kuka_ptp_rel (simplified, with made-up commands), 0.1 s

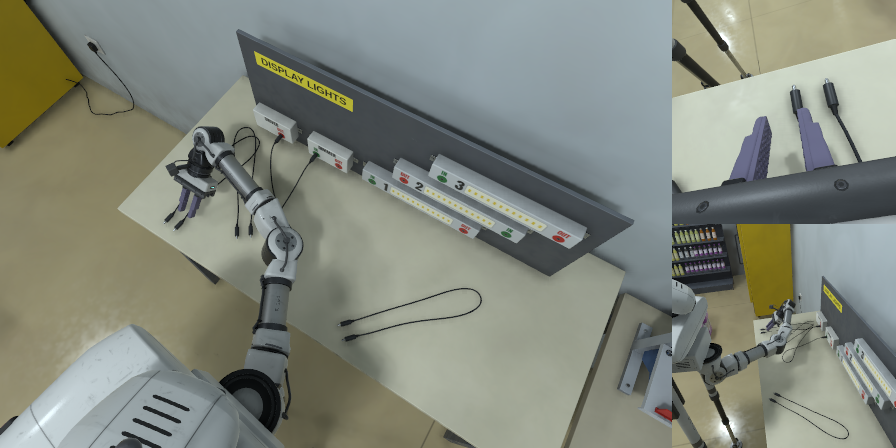R joints -29 82 -72 53 -60 108 -94, 474 531 51, -72 -7 -69, -9 100 -1, 27. Torso joints 538. Base. Camera 349 -134 1116, 31 26 -91, 63 -77 -1

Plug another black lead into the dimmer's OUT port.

PTP_REL {A1 0.05, A2 -0.69, A3 -0.19, A4 1.19, A5 -0.27, A6 -1.25, A7 0.84}
